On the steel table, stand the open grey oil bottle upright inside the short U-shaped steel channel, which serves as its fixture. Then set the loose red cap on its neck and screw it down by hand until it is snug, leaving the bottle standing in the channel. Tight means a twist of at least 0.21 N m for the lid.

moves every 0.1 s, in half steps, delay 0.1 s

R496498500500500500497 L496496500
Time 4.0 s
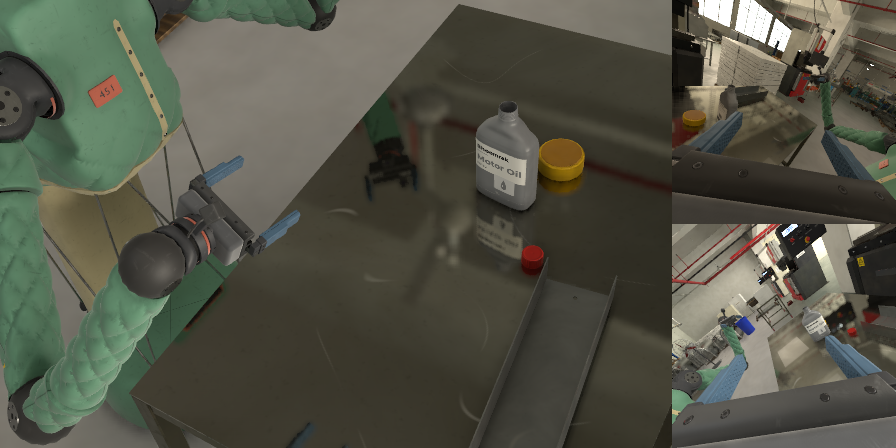C547 R443726481565515574566536434110e330816450 L482723654502513401402483496110e439827748

R512498511498506504500 L496496500
R538500532496516512493
R564502550492524519500
R576506561489530524495e543448482
R580508566489532524500e559446488
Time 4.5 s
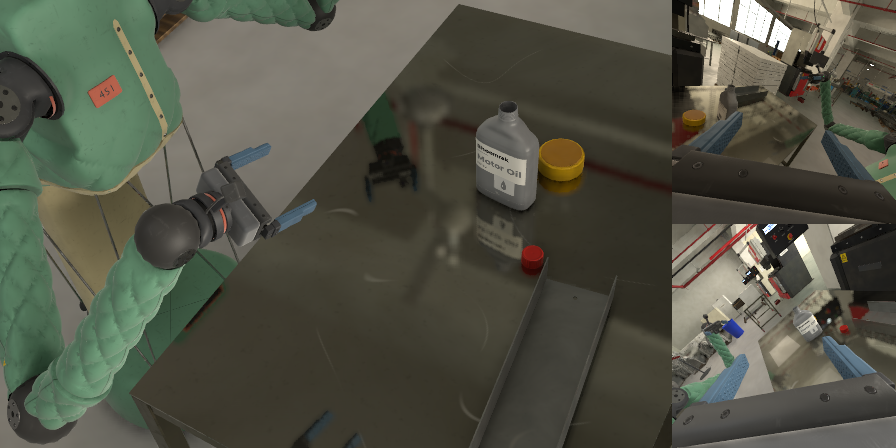C547 R453726489572525565555539426098e333811447 L482723654502513401402483496110e439827748

R582510567489534524496e572444493
R580512566489532524500e580444500
R580514566489532526497e591446508
R579516565489532524500
R580518566489532524496
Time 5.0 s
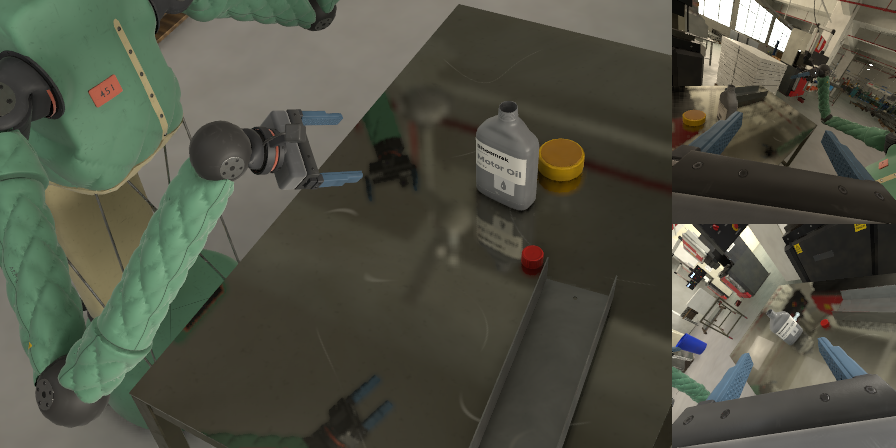C547 R475730506579547540522540411091e350796446 L482723654502513401402483496110e439827748

R580518566489532524500
R578518567489532524496
R576520566489532524500
R576522566490530522496
R576524566490530522500 L496496498
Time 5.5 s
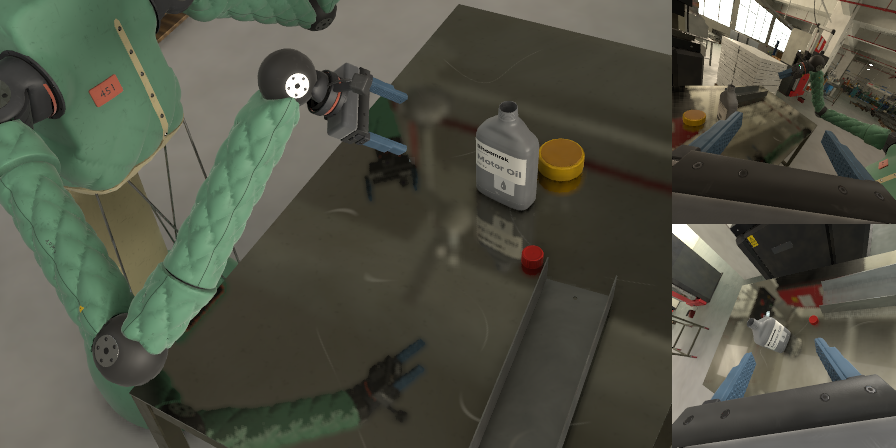C547 R496736523574566514489532406079e377782454 L482723654502513401402483496110e439827748

R573526567490530522497
R573526567490530522500
R573526567490528522496
R571526566490528522500
R571528567490528522497e580422579
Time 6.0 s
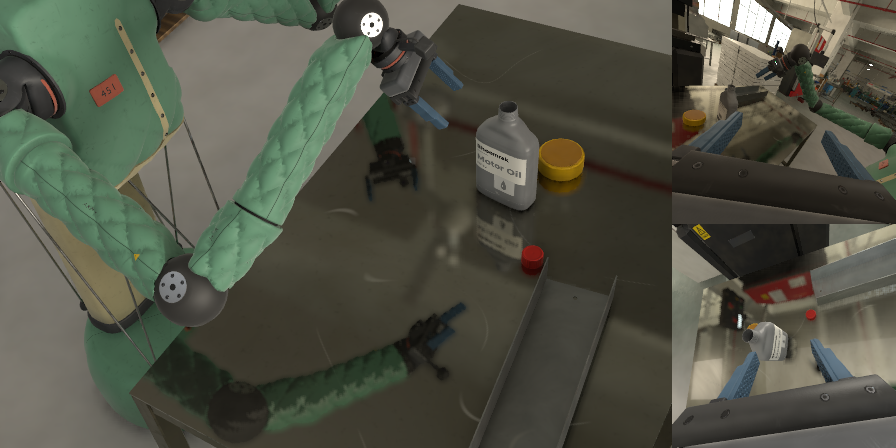C547 R516744540560580491460520411072e402769472 L482723654502513401402483496110e439827748

R571530567491528520500e572404577
R569528562491526520497e568398584
R562528558492524519500e565430594 Le500502500
R551520548492520514500e555452593 Le500500500
R534516534495514509500e538464568 Le500500500
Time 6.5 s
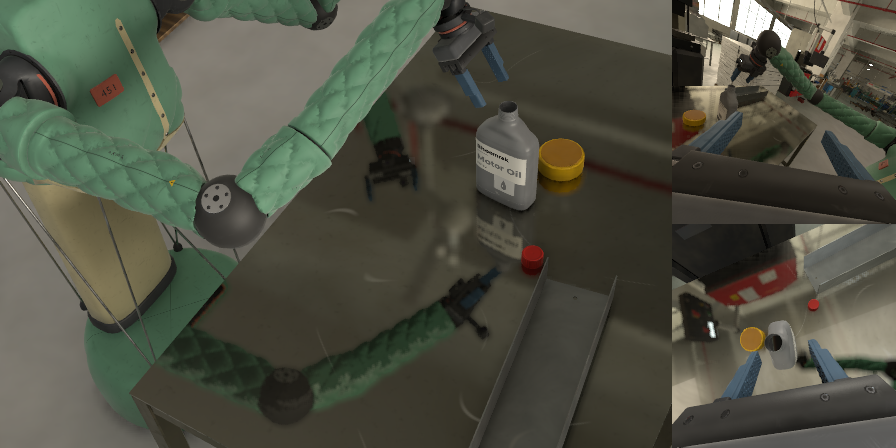C547 R535752557540587472438503422066e420747492 L482723654502513401402483496110e439826749

R516506517498508504500e523470542
R502498505e508482518
R499496502
hold
hold
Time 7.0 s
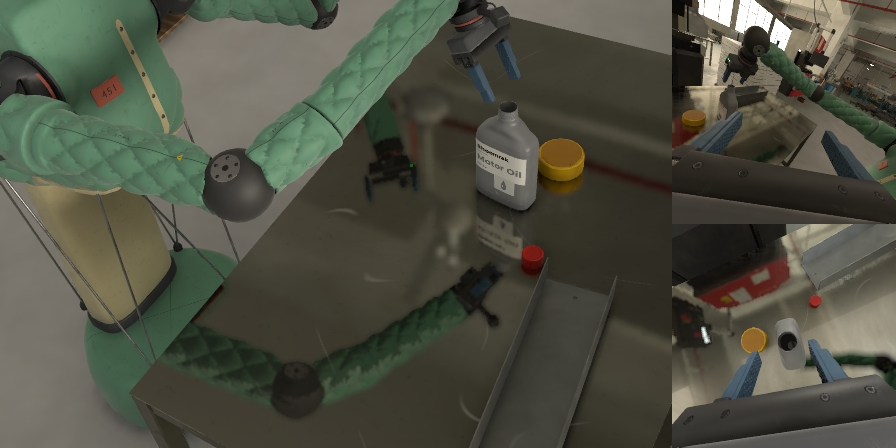C547 R539754560536588469434500425066e425740500 L482723654502513401402483496110e440826749

hold
hold
hold
R493494496
R491494495
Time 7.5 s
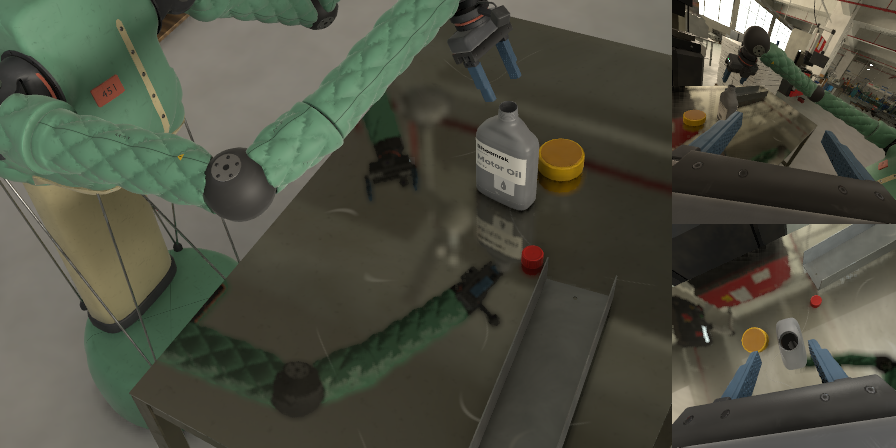C547 R539754560536588469434500425066e425740500 L482723654502513401402483496110e439826749

hold
hold
R497496501
hold
R499506493499500502492
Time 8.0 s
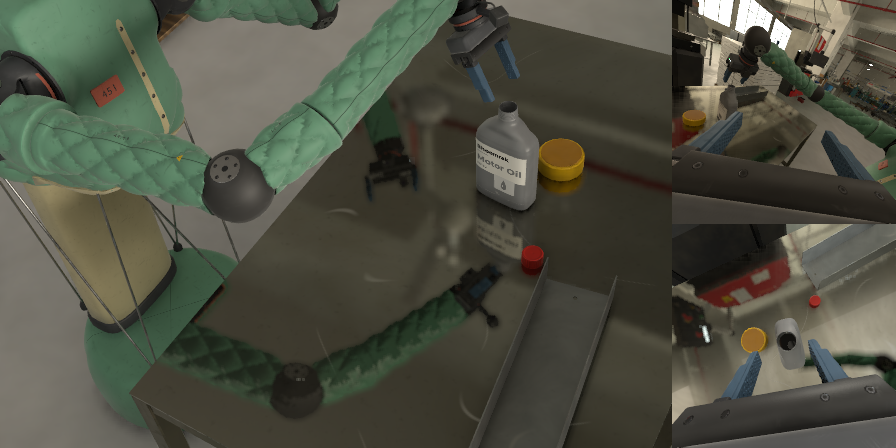C547 R538754560536588469434500425066e424740500 L482723654502513401402483496110e440826749

R506524480
R508536477500500500491
R508536481
R504530488501500498495
R504528493
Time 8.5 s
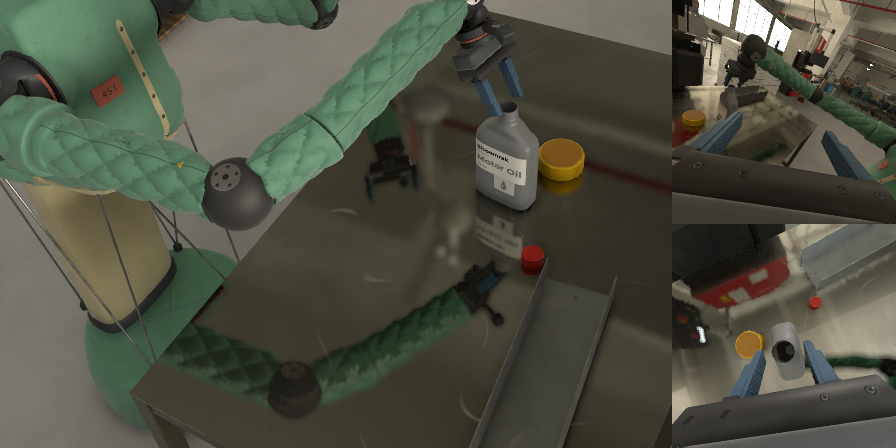C547 R541761556535588469434500425048e424743498 L482723654502513401402483496110e440826749

R500520496500500500500
R499508497
hold
hold
R496496500500500500474
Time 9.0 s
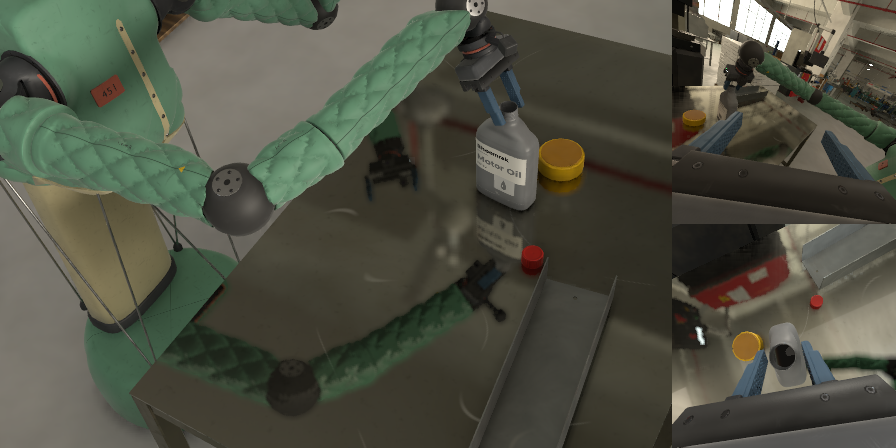C547 R541765555535588469434500425048e424746498 L482723654502513401402483496110e440826749

hold
hold
hold
hold
hold
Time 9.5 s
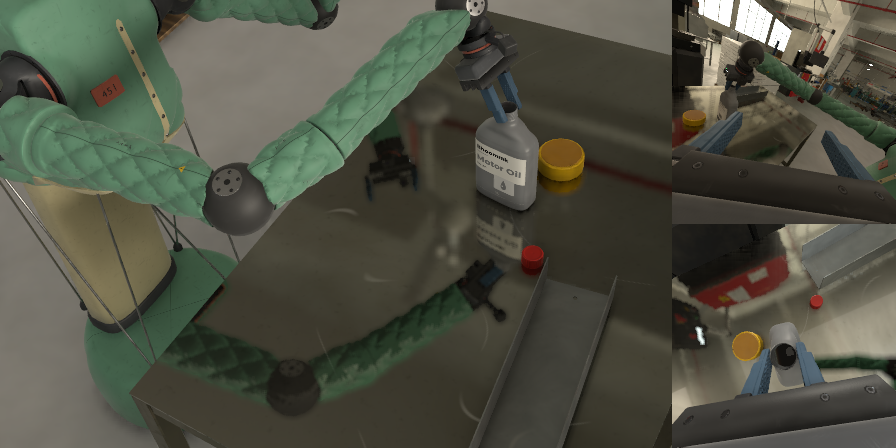C547 R541765555535588469434500425034e424746498 L482723654502513401402483496110e440826749

hold
hold
hold
R497496501
hold
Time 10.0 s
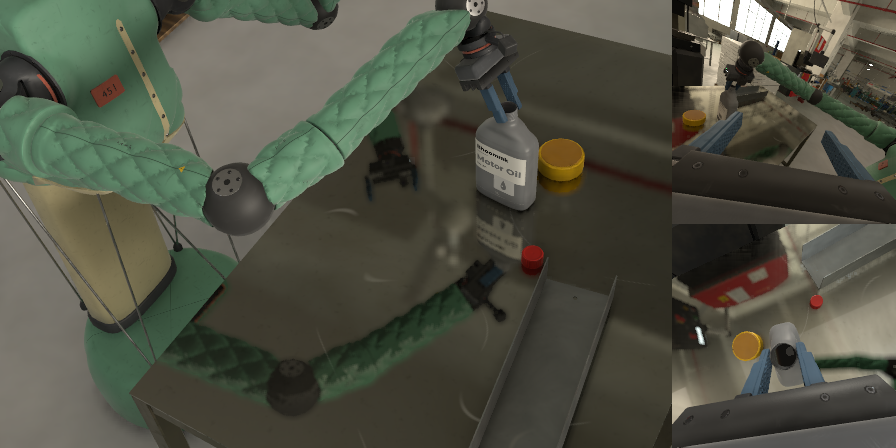C547 R541765555535588469434500425034e424746498 L482723654502513401402483496110e440826749

hold
hold
R497462501501490498500
R498426499501480498500
R499392486501470498500
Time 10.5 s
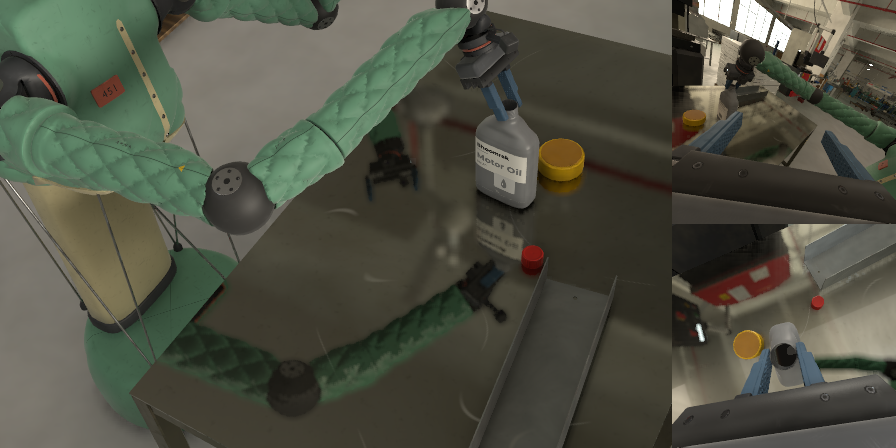C547 R542762555536589471437500422034e424745498 L482723654502513401402483496110e440826749

R498390470498464499500
R502406442499462497500
R505436419499462497500
R507468395499464497500
R507486386498466499500
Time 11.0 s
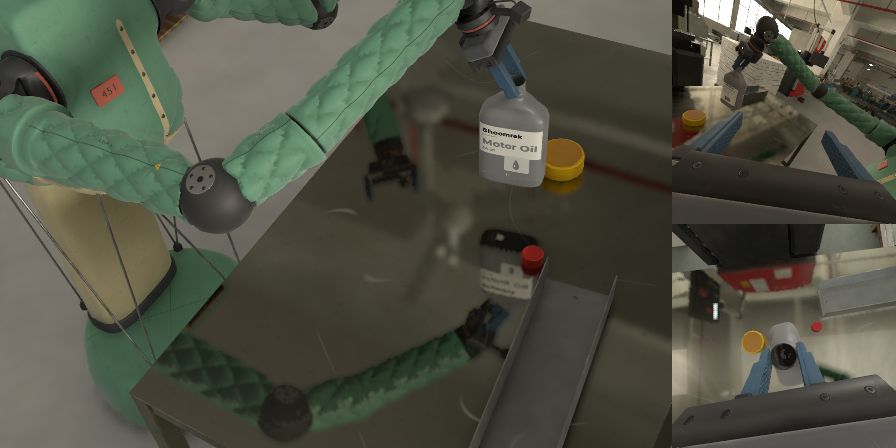C547 R543741542544588484466500406034e418735489 L482723654502513401402483496110e440826749

R506498387500468500500
R505496389500468500500
R504496391500468500500
R503496388498468499500
R503498388498470499500
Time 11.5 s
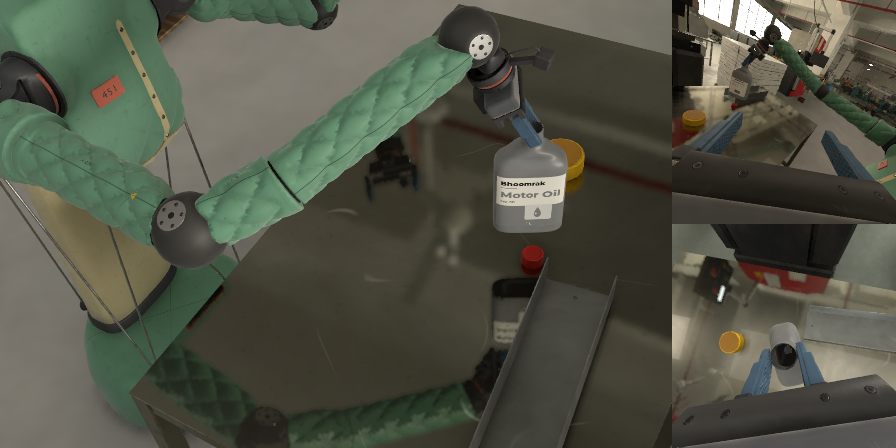C547 R546742513546589498495500400034e408738476 L482723654502513401402483496110e439826749

R506498387500470500500
R506498387502470501500
R505496389501468498500
R501498387499468497500
R501496389498470499500
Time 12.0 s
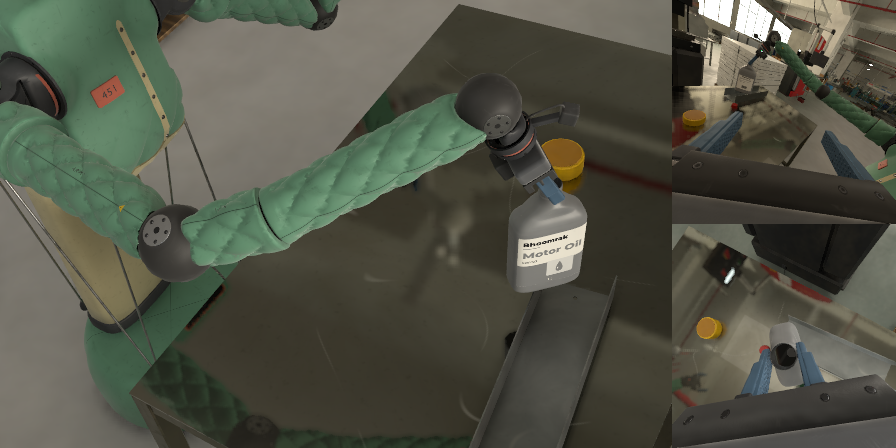C547 R548744483546588511524500403034e404739471 L482723654502513401402483496110e439827749

R500496398500472500500
R502496417500476500500
R499496447501484498500
R496492473
R495492493500498500500
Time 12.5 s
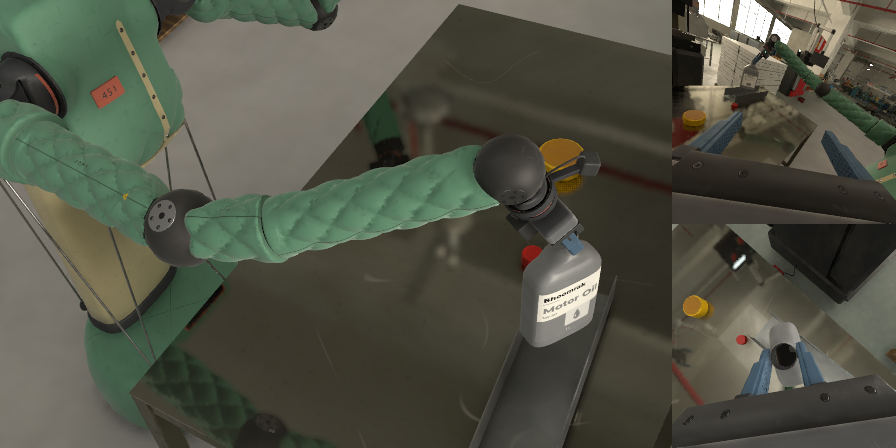C547 R550745462542588521543500410034e407734475 L482723654502513401402483496110e439827749

hold
hold
R494492499
R494496499
R496516500
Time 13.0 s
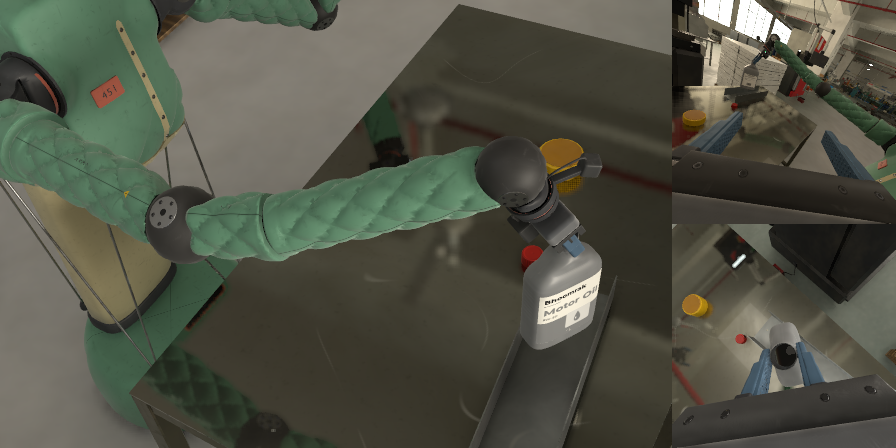C547 R550745461542588520544500410034e407733475 L482723654502513401402483496110e439827749

R497540501
R498558499
R496560500
R494554499
R494540499
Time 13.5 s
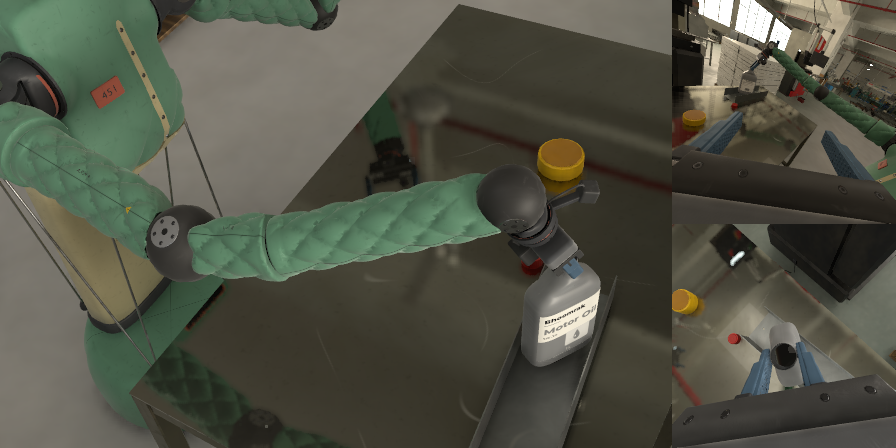C547 R550758461542588520544500410034e406741473 L482723654502513401402483496110e439827749

R493526501
R495518502500500500520
hold
hold
R496498500
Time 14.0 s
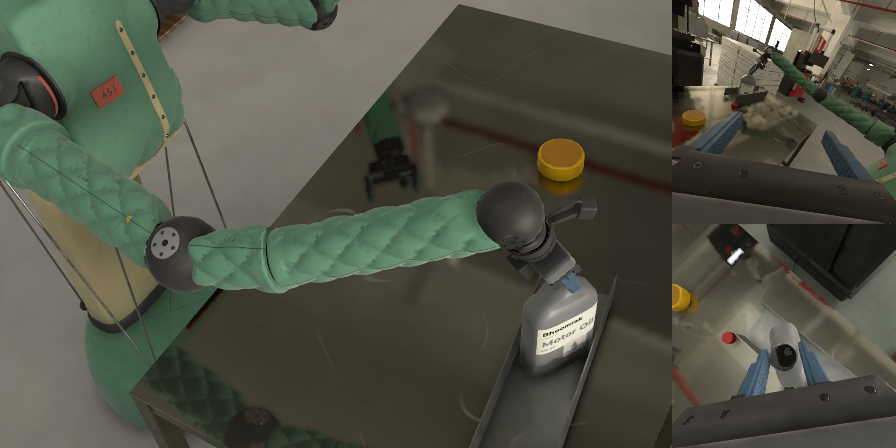C547 R550764461542588520544500410051e405746472 L482723654502513401402483496110e439827749

hold
hold
hold
hold
hold
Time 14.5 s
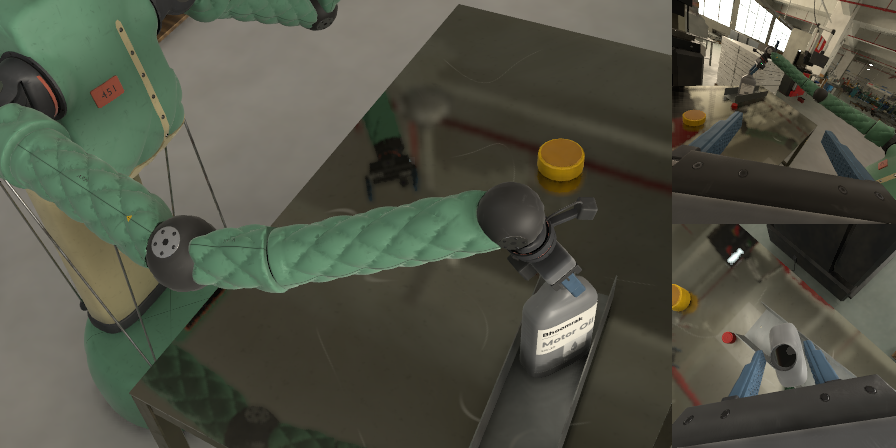C547 R550765461542588520544500410054e405746472 L482723654502513401402483496110e439827749

R496464500500504500500e522488527
R496434507501508498503e524474527
R496432541501518498500e513476514
R494454574500530500505e502494501 Le501500498
R494476596498534499500e502510501 L496496500e503498499
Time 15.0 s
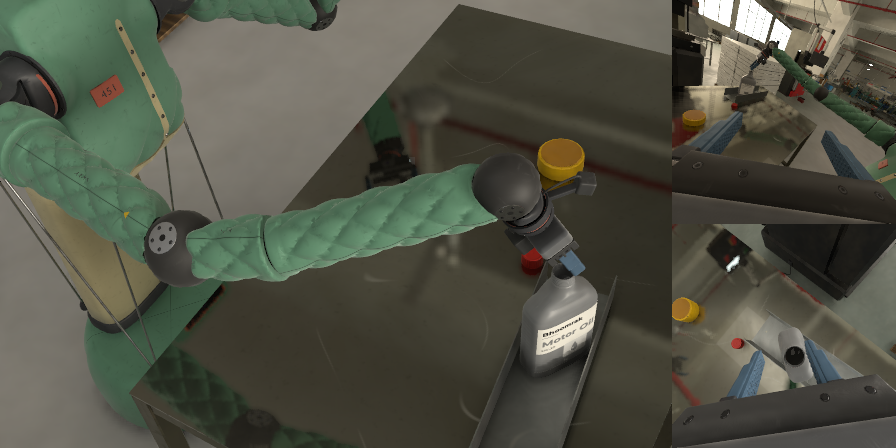C547 R550755466544588516535500406059e405743472 L482723654502513401402483496110e439827749

R492490607501532498500 Le504502497
R494500608501530498500
R494506608501532498504
R493518603501534498500
R492536596501536498500
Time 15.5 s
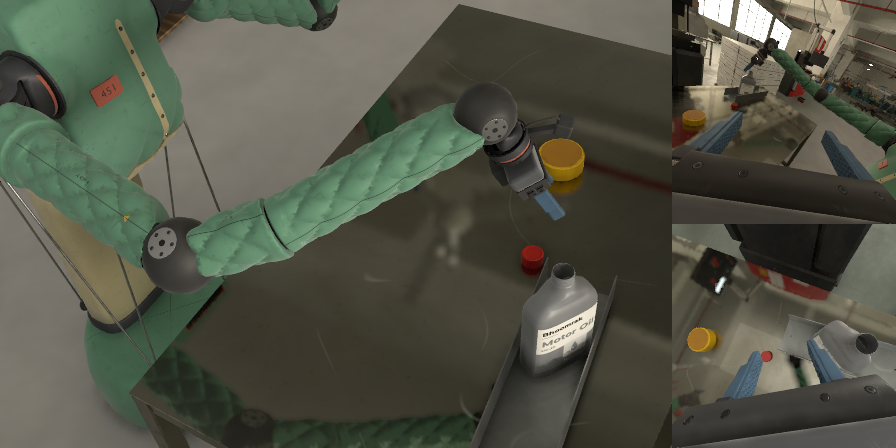C547 R549754494548587502505499400063e404745471 L482723654502513401402483496110e439827748

R492560578501538498500
R495582561500540500504
R494600536500538500500
R494608520501534498500
R494610508501532498500
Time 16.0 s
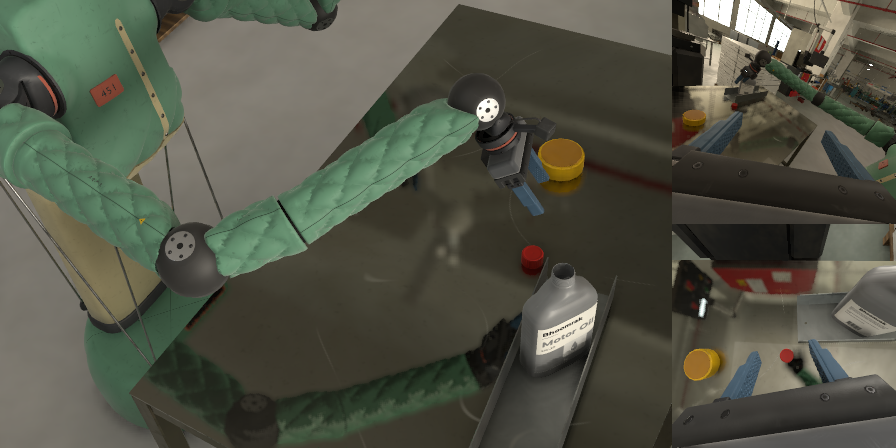C547 R549775510547587485472499404067e407753474 L482723654502513401402483496110e439827748

R494606506501530498503
R495594504500526500500
R495580504500522500500
R495552502500516500500
R496522498
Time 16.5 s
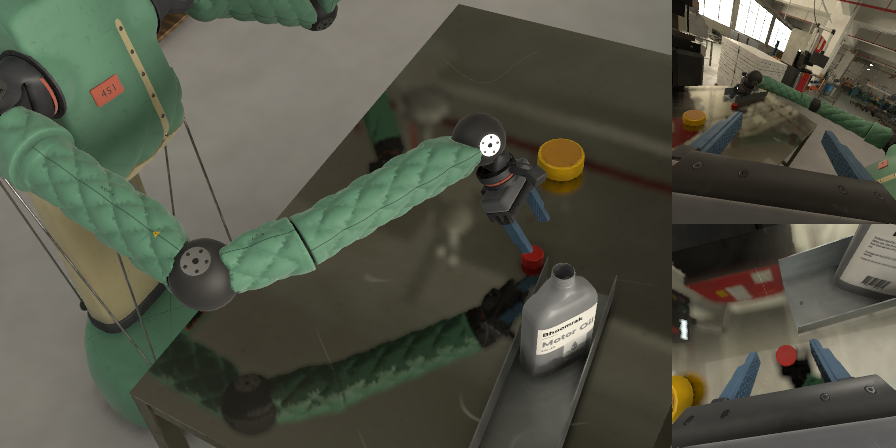C547 R548800512543587475450500414070e408766477 L482723654502513401402483496110e439827748

R496504498498502499500
hold
hold
hold
R496520503500500500496
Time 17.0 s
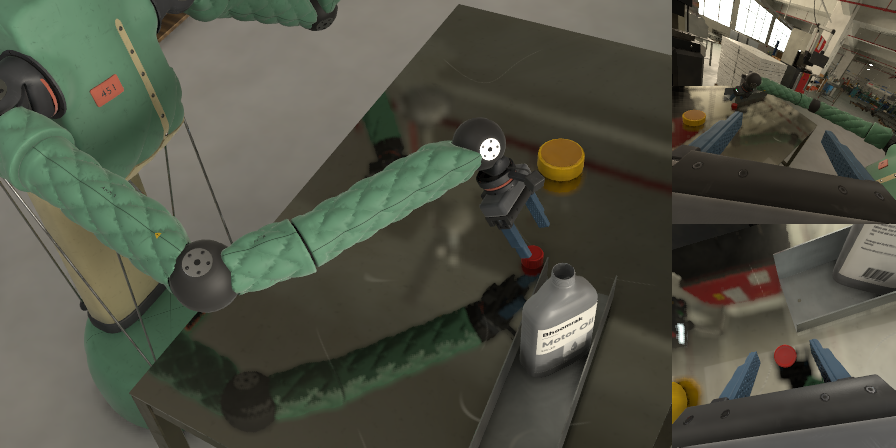C547 R548802511543586473448499415070e408768478 L482723654502513401402483496110e439827748

R496542503
R496548503500500500496
R497534501501500498500
R497528501501500498496
R496526500
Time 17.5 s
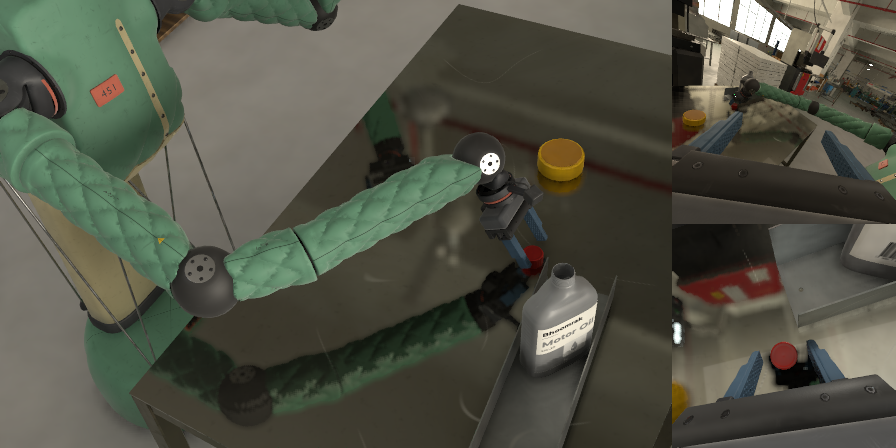C547 R548811512543586474448500415058e407772478 L482723654502513401402483496110e439827748

R497516501500500500496
hold
R498496499500500500496
hold
R496496500500500500496
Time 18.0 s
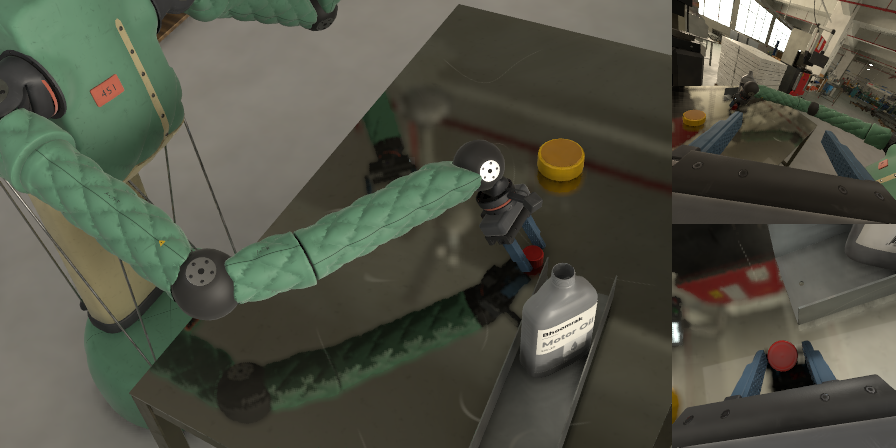C547 R548815512543587474448500415050e407774479 L482723654502513401402483496110e439827748

hold
R497496501500500500496
R498496499
R498496499500500500496
hold
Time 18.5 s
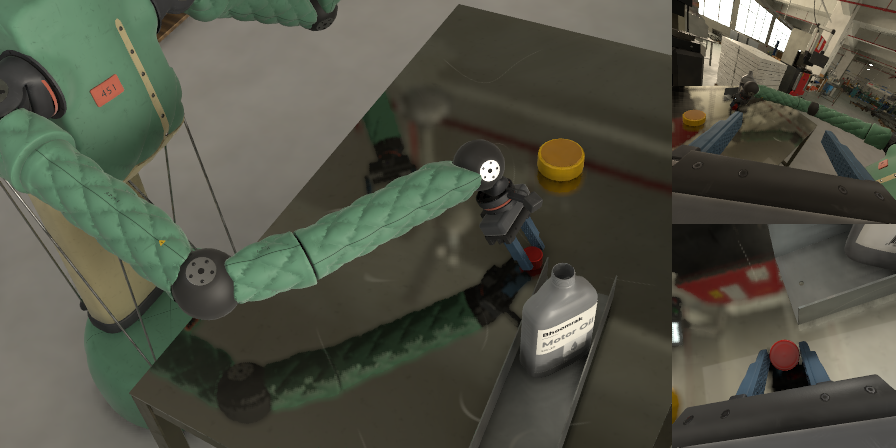C547 R548815512542587474448500415039e407774479 L482723654502513401402483496110e439827748

R497498501500500500496
hold
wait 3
R497466501501490498500
R497430501501480498500
R498398499500474500500
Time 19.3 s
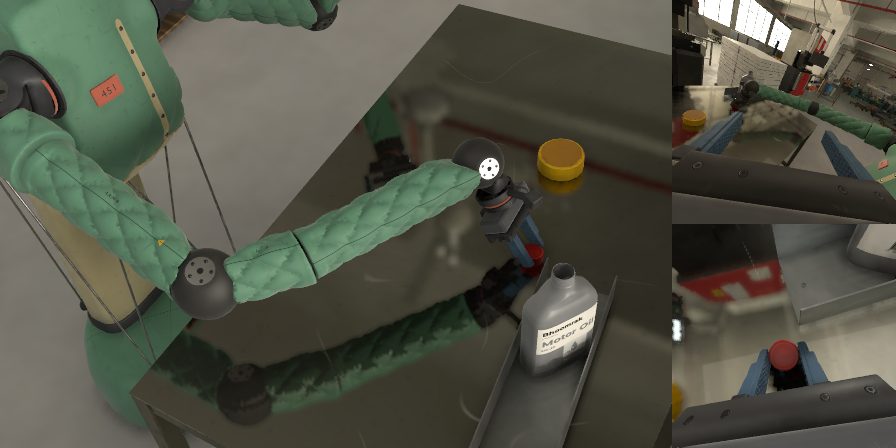C547 R548811512544586475452500412039e407773478 L482723654502513401402483496110e439827748

R496394498502470501500
R498384495502466501500
R496388491500466500500
R496388491500468500500
R495388488501468498500
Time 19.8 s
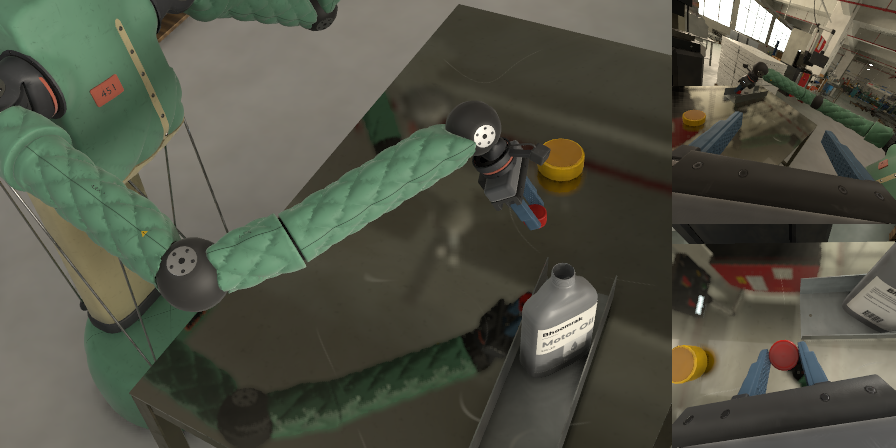C547 R548783511549587489478499402039e405761473 L482723654502513401402483496110e439827748

R495388488500468500500e509458505
R493388483500466500500e510462507
R490394472500462500500e506464506
R488402455501460498500e500462500 Le496498498
R482428431500460500500
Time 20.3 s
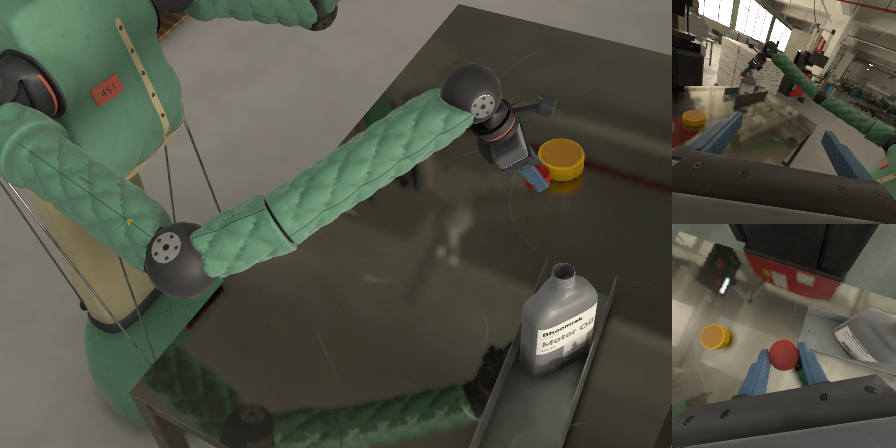C547 R547755506550587504510500400039e404749471 L482723654502513401402483496110e439826748

R478446413500460500500
R476466401500462500500
R476488401500464500500
R476498396500466500500
R477500404501470498500
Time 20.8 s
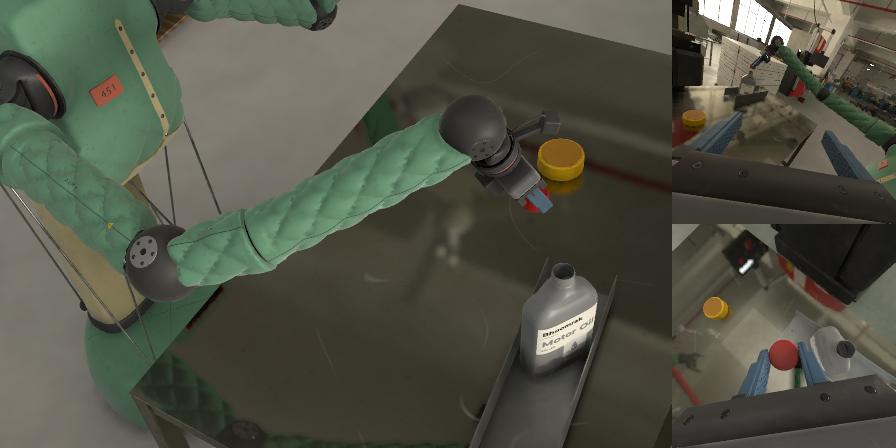C547 R542746483545587521543500410039e399744466 L482723654502513401402483496110e439827748

R479500425500478500500
R484500449500484500500
R490498472
R494498486498496499500
R495496493
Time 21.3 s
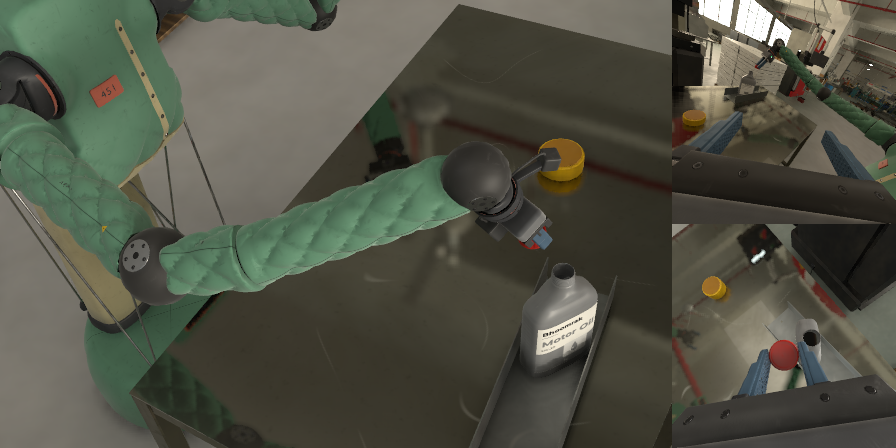C547 R539747468541587529557500418039e397743464 L482723654502513401402483496110e439827748

hold
hold
R496498498
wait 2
R520510488
R543524475
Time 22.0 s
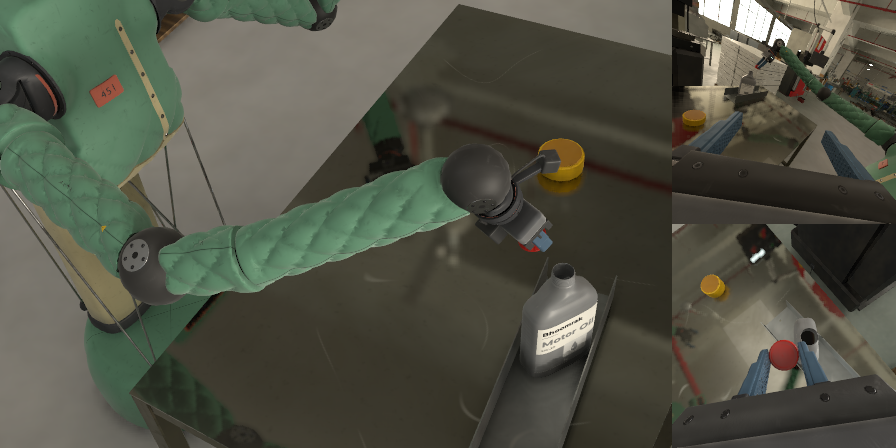C547 R539747467541587528557500418039e397742464 L482723654502513401402483496110e439827748

R550532475
R543532475500500500500
R525528484
R506526492
R496522498
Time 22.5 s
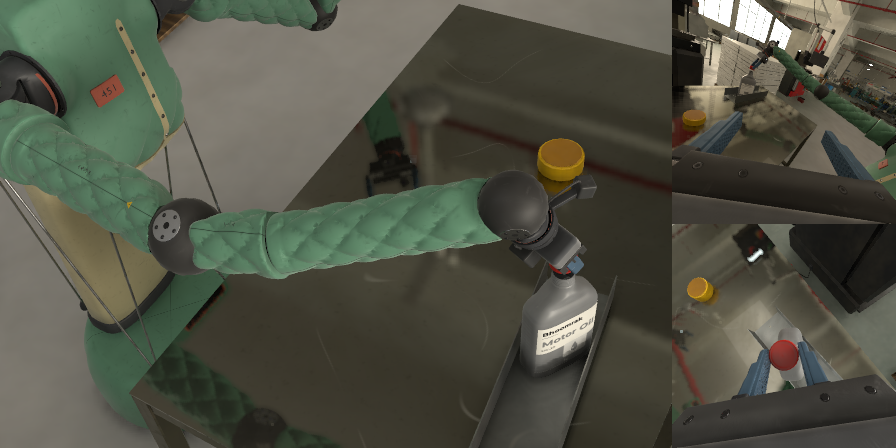C547 R550755461540587529558501418039e408739475 L482723654501513401402483496110e439827748

R495524497
R497526501
R496524503
R496514503
hold
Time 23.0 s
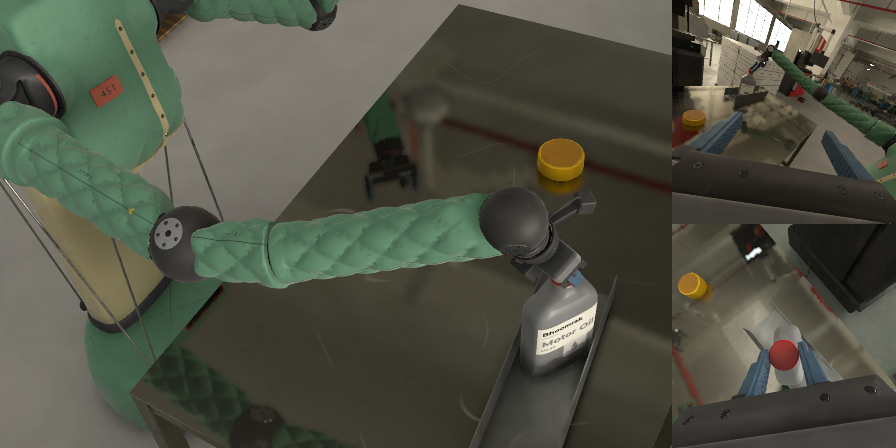C547 R550762461541587529558500418039e407743474 L482723654502513401402483496110e439827748

hold
hold
R498500499500516500500
R498500499500536500500
R496500498500554500500
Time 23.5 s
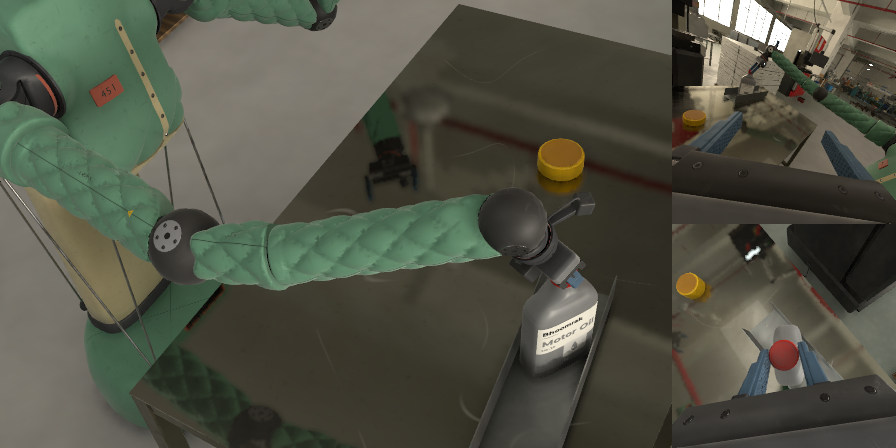C547 R550762461542587527555500416039e406744473 L482723654502513401402483496110e439827748

R497500496500562500500
R497500496500568500500e496510495 Le501502498
R497500496500570500500
R497500496500570500500
R497500496500570500500
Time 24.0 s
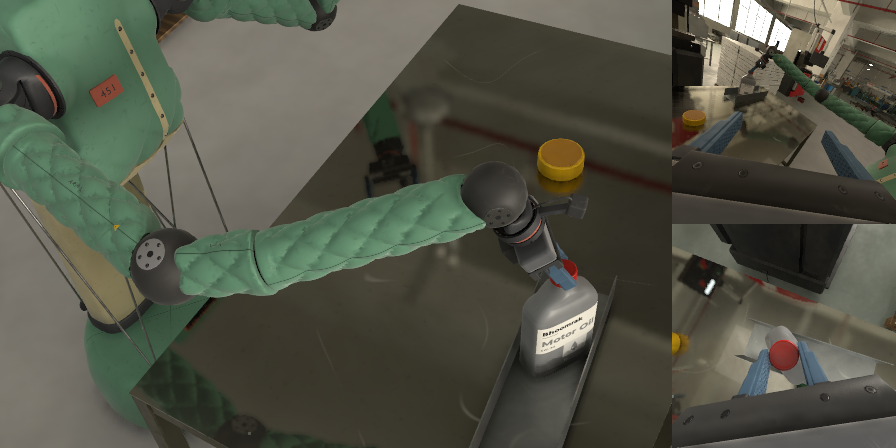C547 R550762461550587501503499400039e400747466 L482723654502513401402483496110e439827748

R496500498500570500500
R495500497501570498500
R496500495500570500500
R496500495500570500500
R495500497500570500500
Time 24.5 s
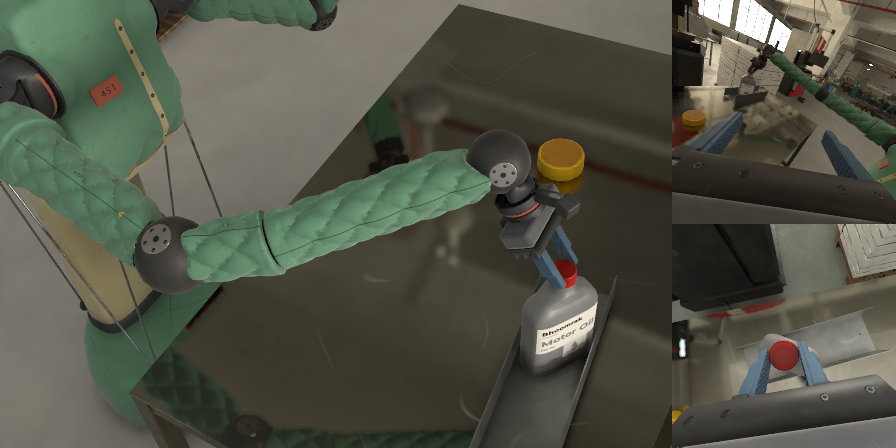C547 R550762460542587472445500417039e403742470 L482723654502513401402483496110e439827748

R495500497501570498500
R495500497500572500500
R495500497500570500500
R494500499500556500500
R494500499501540498515
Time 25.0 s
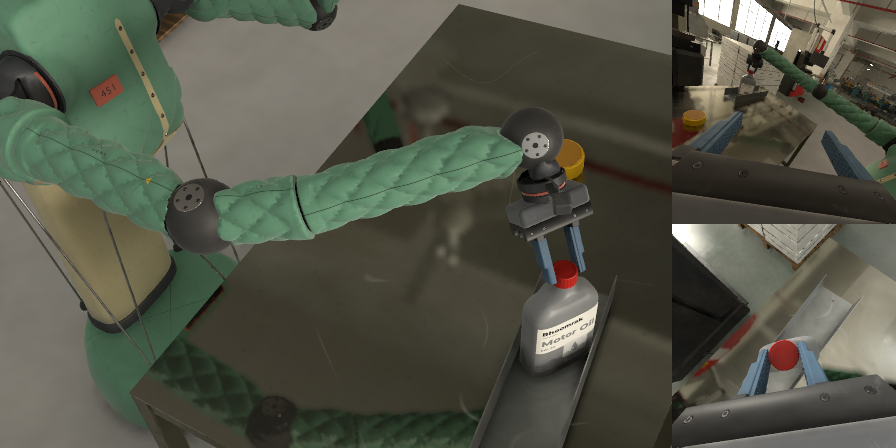C547 R550762459517587453406499465039e415737484 L482723654502513401402483496110e439827748

R492500498501522498500
hold
hold
R496496500500496500500
R497494501500478500500
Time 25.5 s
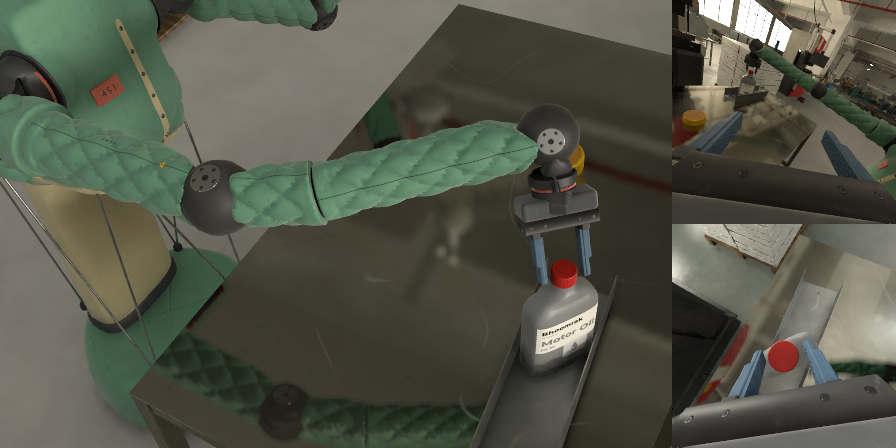C547 R549763459508587451401500483054e418736490 L482723654502513401402483496110e439827748

R497494501500454500500
R496496498501428498500
R498498499501412498500
R500498500501406498500
R500498504500402500500e469538461
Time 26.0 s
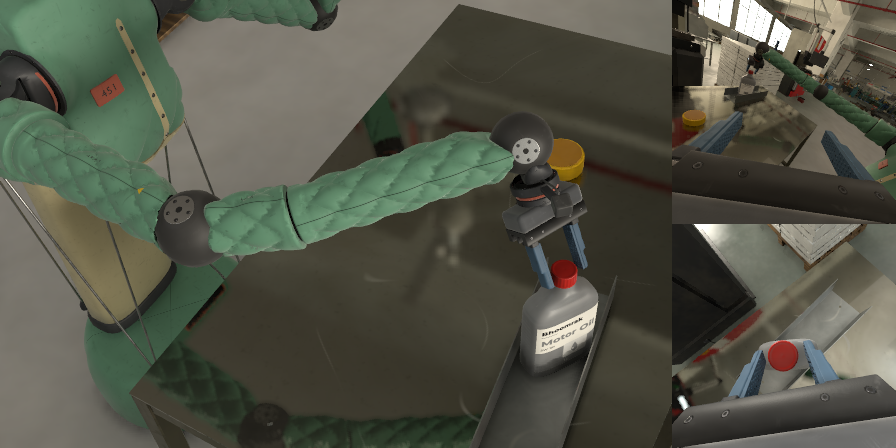C547 R550763459530587460420500440054e408739475 L482723654502513401402483496110e439827748

R500496504500402500500
R500498504503404499500
R498496504503406499500
R496498503501410498500
R496498503501424498500
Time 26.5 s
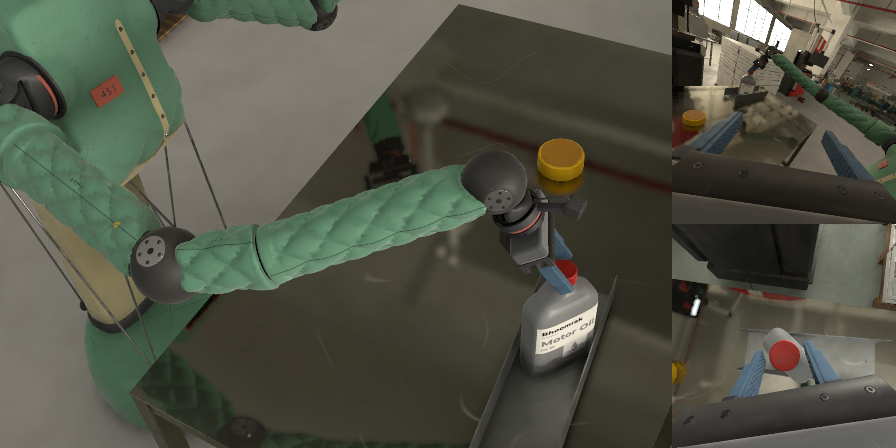C547 R550763461549587497494500400054e400746466 L482723654502513401402483496110e439827748

R496496503501440498500
R496496503500464500500
hold
R495496502
hold
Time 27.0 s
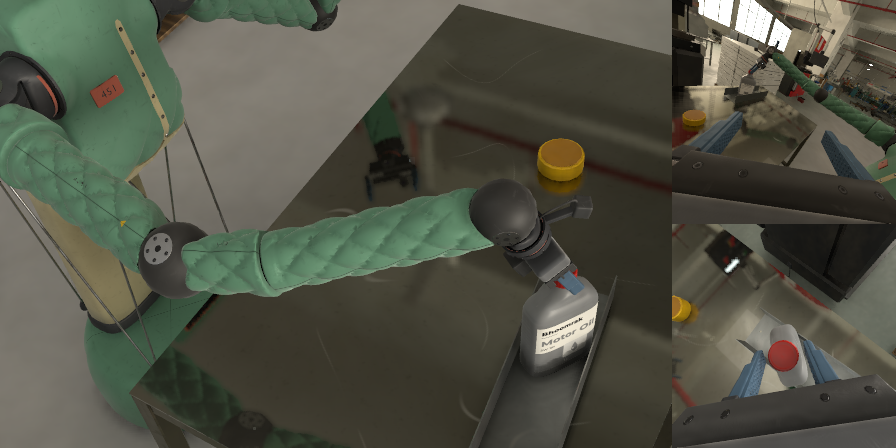C547 R550763461546587519538500407054e403746469 L482723654502513401402483496110e439827748

R495496497501500498496
hold
hold
R496498503500500500496
hold
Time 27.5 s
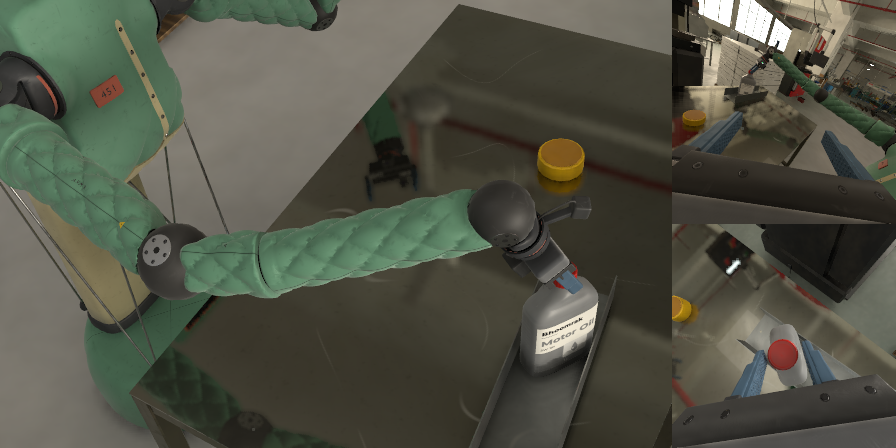C547 R550763461547586519538500407050e402746469 L482723654502513401402483496110e439827748

R496496500500502500496
hold
R496496500500500500496
hold
R497496501500500500496
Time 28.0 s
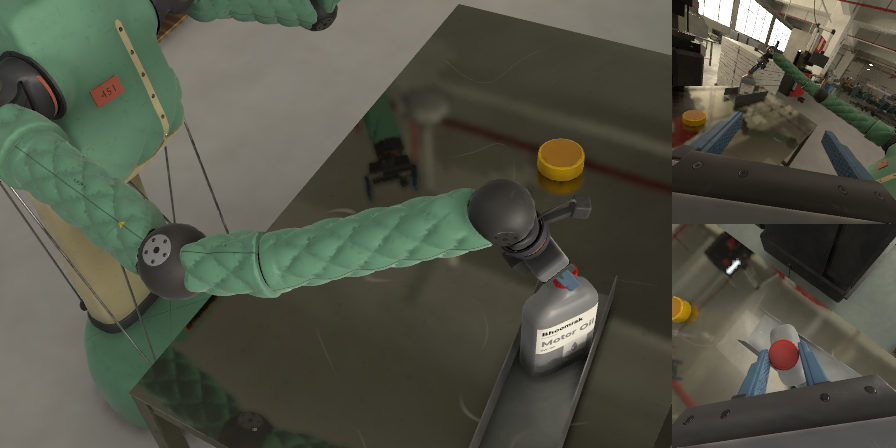C547 R550763461547587518537500407039e402746469 L482723654502513401402483496110e439827748

hold
hold
hold
R496498498500512500500
R496498498500530500500
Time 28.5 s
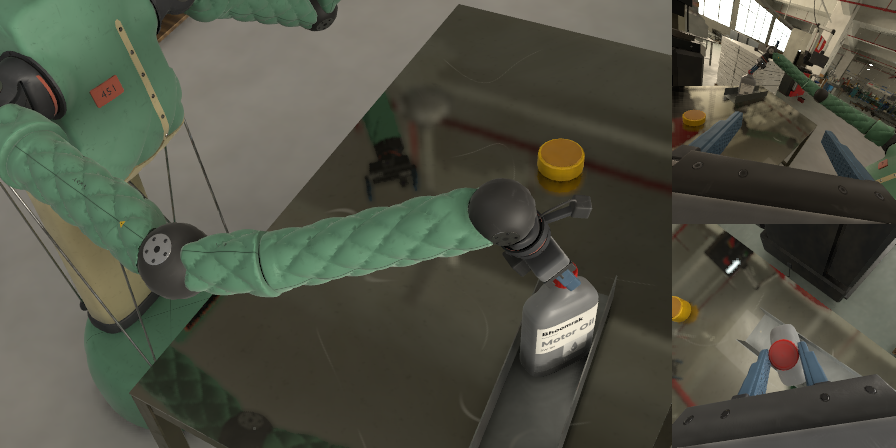C547 R550763461546587518537500407039e402746469 L482723654502513401402483496110e439827748

R496498498500550500500
R496498498500562500500
R497498496500568500500
R497498496500570500500
R496498498500568500500
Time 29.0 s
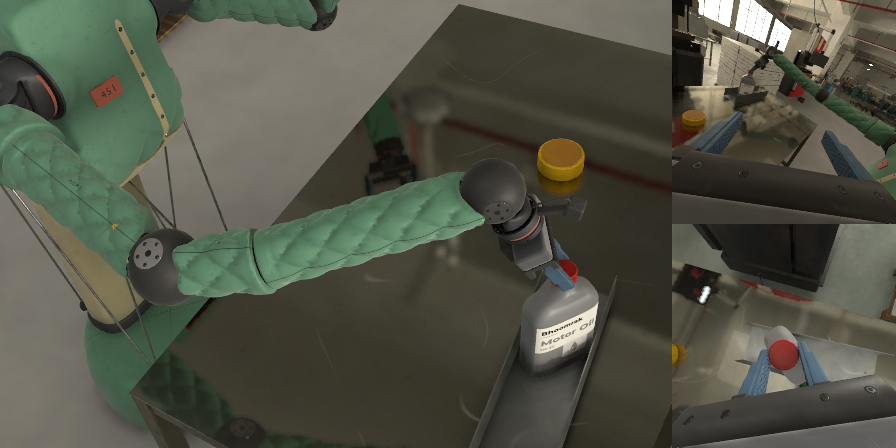C547 R550763461550587497494500400039e399746466 L482723654502513401402483496110e439827748

R495498497500568500500
R496498495500570500500
R496498495500570500500e547490552
R495498497500570500500
R494498499500570500500
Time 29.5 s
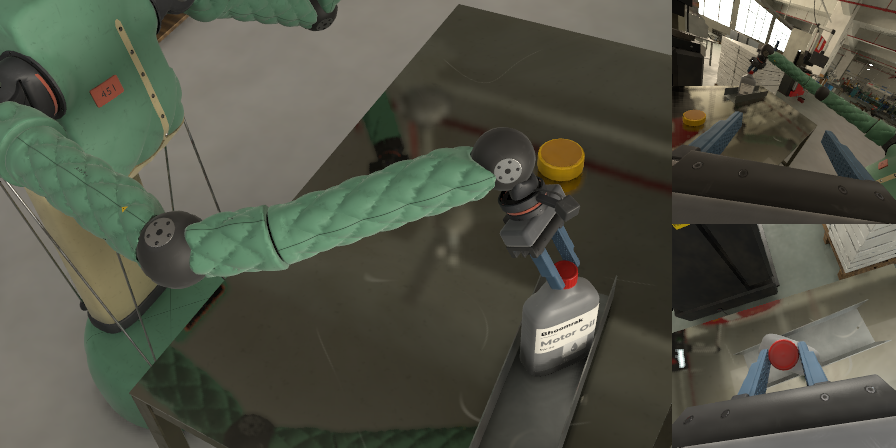C547 R550763460539587468437500423039e404741471 L482723654502513401402483496110e439827748

R492498498500570500500
R494498499500568500500
R494498499500558500500
R493498501500544500514
R492496498500526500500
